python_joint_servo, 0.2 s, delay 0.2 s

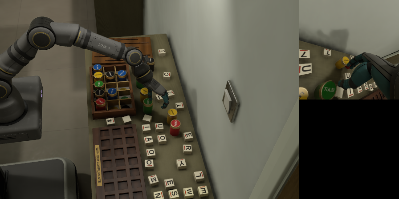R joints -8 40 -14 77 -25 37 58, 631 -73 91, 0 0 -100, 74 -67 0, 46, tips 13 10 105, 17 68 105, 3 69 106. Torso joints 489. Base. Camera 409 -987 1139, 14 66 -74, 98 -17 3
arm.servo_j([-0.140, 0.703, -0.244, 1.352, -0.429, 0.646, 1.014])
arm.gripper.move(0.046)
arm.move_thumb(0.013, 0.010, 0.105)
arm.move_index(0.017, 0.068, 0.105)
arm.move_middle(0.003, 0.069, 0.106)
torso.move(0.489)
base.move(0.000, 0.000, 0.000)

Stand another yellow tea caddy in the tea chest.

arm.servo_j([0.009, 0.956, -0.162, 0.942, -0.352, 0.750, 0.845])
arm.move_middle(0.004, 0.069, 0.106)
